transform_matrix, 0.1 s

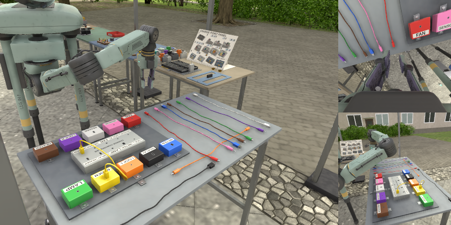R 288 452 183, -10 -2 -100, 6 -100 1, 24. Base. Camera 1397 118 628, -82 34 -46, 37 93 3
matrix: 0.993 0.063 -0.098 0.288 0.062 -0.998 -0.015 0.452 -0.098 0.009 -0.995 0.183; gripper: 0.024
base: 0.000 0.000 0.000

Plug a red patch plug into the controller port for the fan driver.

matrix: 0.979 0.195 -0.054 0.283 0.194 -0.981 -0.013 0.460 -0.055 0.002 -0.998 0.128
